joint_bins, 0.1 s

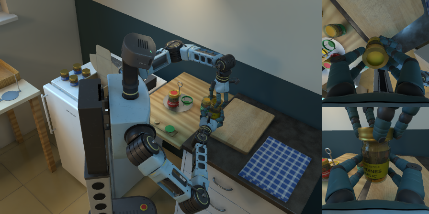R joints 45 30 -75 111 -28 -20 168, 482 120 163, 57 82 0, 82 -57 0, 49, tips 19 -32 130, 19 34 131, -19 34 131, -19 -32 131. L joints 101 33 -83 92 -80 103 -27, 485 123 234, 0 1 -100, 6 -100 0, 42, tips 19 29 131, 19 -29 130, -19 -29 131, -19 30 131. Torso joints 706. Base. Camera -30 -967 1158, 16 75 -64, 98 -17 5

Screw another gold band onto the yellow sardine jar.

128 128 128 128 128 128 128 78 128 128 128 128 128 128 128 128 128 128 128 128 126 128 130 128 127 129 87 62 128 128 128 128 128 128 128 128 128 128 128 128 128 128 128 128
